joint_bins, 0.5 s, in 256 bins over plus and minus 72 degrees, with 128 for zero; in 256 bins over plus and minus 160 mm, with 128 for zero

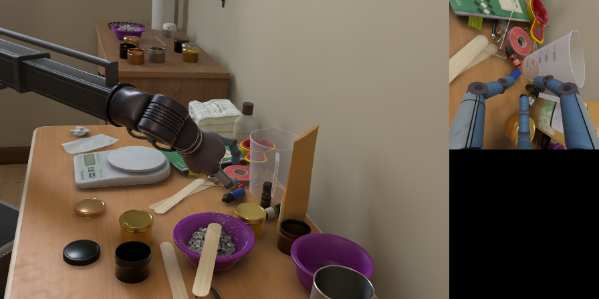R joints 8 250 250 50 -85 -26, 1029 55 765, 20 74 -64, 92 9 39, 38, tips 0 -27 147, 23 13 147, -23 14 147. Torso joints 442. Camera 1404 -757 1203, -40 83 -40, 88 47 10

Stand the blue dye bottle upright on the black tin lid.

128 128 128 128 128 128 67 128 128 128 128 128 128 128 128 128 115
